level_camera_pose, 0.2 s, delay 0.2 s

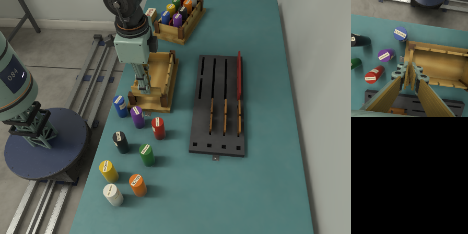R -139 681 609, 0 100 0, 13 0 99, 5. Camera 775, -4 82 58, 100 5 0
R465670402500600500513500599005

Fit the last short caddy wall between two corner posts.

R465673402500600500513500599000
